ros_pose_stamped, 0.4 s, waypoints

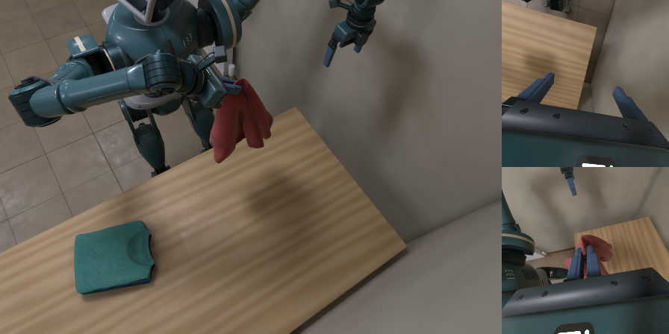R 416 40 1373, -1 76 -65, 100 1 -1, 7. L 389 443 1257, 0 0 -100, 0 100 0, 110. Base. Camera 846 -243 2010, -33 29 -90, 53 85 8
right_pose: {position: {x: 0.4160, y: 0.0398, z: 1.3733}, orientation: {x: -0.639, y: -0.644, z: -0.292, w: 0.302}}
right_gripper: {position: 0.0073}
left_pose: {position: {x: 0.3890, y: 0.4429, z: 1.2570}, orientation: {x: -0.001, y: 1.000, z: 0.000, w: 0.001}}
left_gripper: {position: 0.1100}
base: {forward: 0.0000, left: 0.0000, turn_left: 0.000}

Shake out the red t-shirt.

right_pose: {position: {x: 0.4153, y: 0.0391, z: 1.3132}, orientation: {x: -0.639, y: -0.643, z: -0.293, w: 0.303}}
left_pose: {position: {x: 0.3892, y: 0.4429, z: 1.2569}, orientation: {x: -0.001, y: 1.000, z: 0.000, w: 0.001}}
base: {forward: -0.0002, left: -0.0002, turn_left: 0.000}
